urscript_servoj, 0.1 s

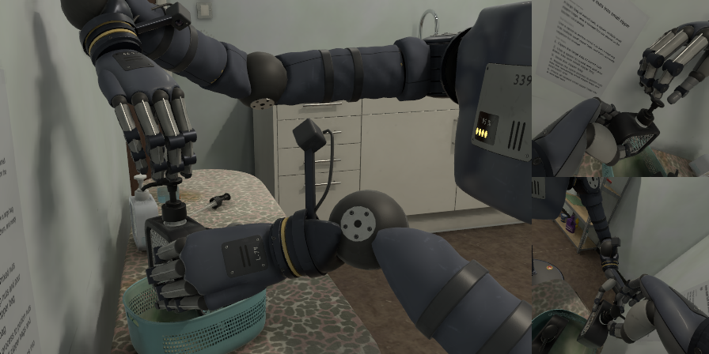R joints 85 9 -56 55 108 -100 -60, 557 10 991, -10 5 -99, -39 92 9, 41, tips 15 19 124, 21 75 125, 4 75 125, -12 76 122, -28 78 109. L joints 27 33 -39 123 15 -53 102, 548 38 886, 33 -83 -44, -94 -35 -5, 34, tips 15 -21 124, 21 -70 126, 4 -70 125, -12 -70 122, -28 -88 110. Torso joints 574. Camera 555 565 1126, -19 -94 -27, -98 20 -3
servoj([1.4907, 0.1551, -0.9845, 0.9592, 1.8826, -1.7450, -1.0417]) # right
rq_move(145) # right
set_thumb([0.015, 0.019, 0.124]) # right
set_index([0.021, 0.075, 0.125]) # right
set_middle([0.004, 0.075, 0.125]) # right
set_ring([-0.012, 0.076, 0.122]) # right
set_little([-0.028, 0.078, 0.109]) # right
servoj([0.4645, 0.5796, -0.6746, 2.1520, 0.2660, -0.9176, 1.7782]) # left
rq_move(164) # left
set_thumb([0.015, -0.021, 0.124]) # left
set_index([0.021, -0.070, 0.126]) # left
set_middle([0.004, -0.070, 0.125]) # left
set_ring([-0.012, -0.070, 0.122]) # left
set_little([-0.028, -0.088, 0.110]) # left
set_torso([0.574])

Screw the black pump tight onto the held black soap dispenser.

servoj([1.5284, 0.1309, -1.0808, 0.9332, 1.8972, -1.7694, -1.2220]) # right
set_thumb([0.015, 0.018, 0.124]) # right
set_index([0.021, 0.076, 0.125]) # right
servoj([0.4646, 0.5794, -0.6748, 2.1515, 0.2660, -0.9167, 1.7782]) # left
rq_move(204) # left
set_thumb([0.018, -0.056, 0.112]) # left
set_index([0.020, -0.051, 0.120]) # left
set_middle([0.004, -0.060, 0.122]) # left
set_ring([-0.012, -0.065, 0.121]) # left
set_little([-0.028, -0.089, 0.110]) # left
